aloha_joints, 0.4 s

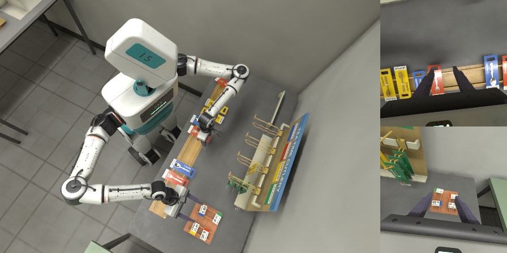R joints 121 51 -123 108 72 -42 50, 610 -204 215, 67 22 -71, 31 -95 0, 73. L joints 94 37 -97 123 82 -86 104, 390 128 95, 15 5 -99, 30 -95 0, 60. Torso joints 298. Base. Camera 543 -257 1311, -21 29 -93, 71 70 5
[1.646, 0.649, -1.695, 2.145, 1.425, -1.507, 1.811, 0.47, 2.115, 0.896, -2.148, 1.892, 1.265, -0.728, 0.868, 0.57, 0.298, 0.000, 0.000, 0.000]

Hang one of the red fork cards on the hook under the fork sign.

[1.566, 0.784, -1.671, 2.145, 1.608, -1.479, 1.660, 0.47, 2.115, 0.896, -2.148, 1.892, 1.264, -0.729, 0.869, 0.57, 0.299, 0.000, 0.000, 0.000]
